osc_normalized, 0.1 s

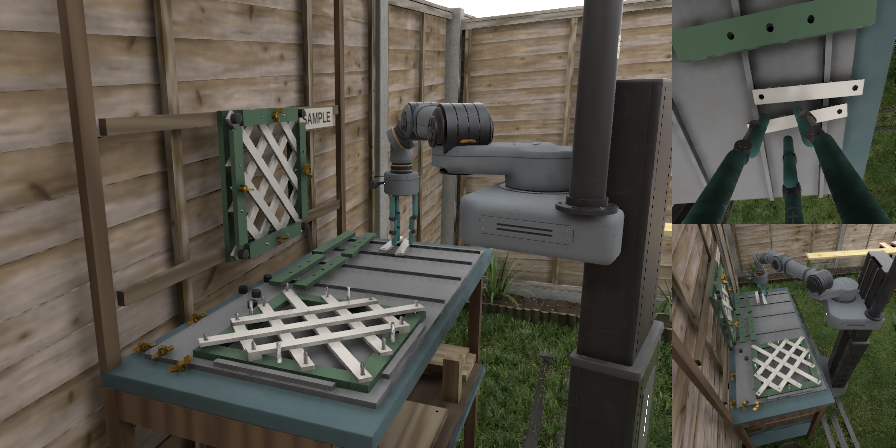R 560 -334 54, 0 -1 -100, 77 -64 0, 45. Base. Camera -268 1095 476, 58 -78 -22, -80 -60 -1

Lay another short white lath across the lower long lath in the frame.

[0.000, -0.003, -0.032, 0.000, 0.000, 0.000, 0.29, 0.000, 0.000, 0.000]
